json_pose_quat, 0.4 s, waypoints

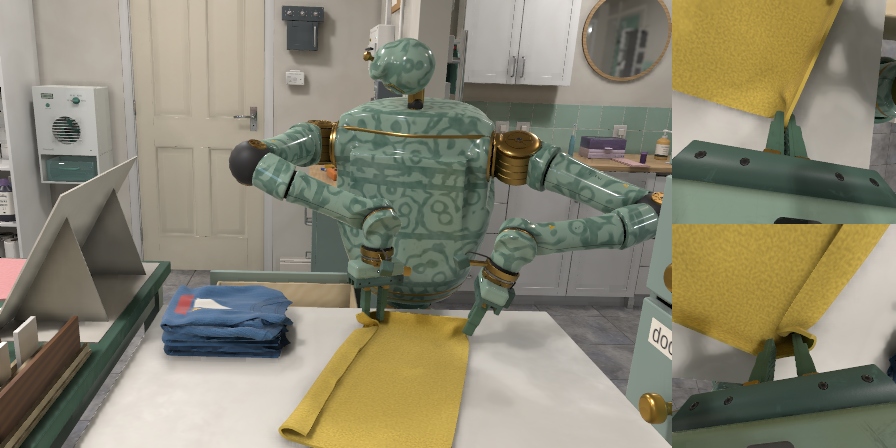R 353 -11 832, 2 0 -100, 66 -75 2, 24. L 341 190 834, -1 -35 -94, -99 -15 6, 3. Base. Camera 1472 258 1346, -92 -29 -26, -31 95 3
{"right": {"position": [0.353, -0.011, 0.832], "rotation": [0.005, 0.937, 0.350, 0.009], "gripper": 0.024}, "left": {"position": [0.341, 0.190, 0.834], "rotation": [0.138, 0.748, -0.639, 0.114], "gripper": 0.003}, "base": [0.000, 0.000, 0.000]}

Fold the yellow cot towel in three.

{"right": {"position": [0.361, -0.014, 0.833], "rotation": [0.007, 0.978, 0.211, 0.000], "gripper": 0.027}, "left": {"position": [0.342, 0.191, 0.835], "rotation": [0.132, 0.748, -0.640, 0.118], "gripper": 0.000}}
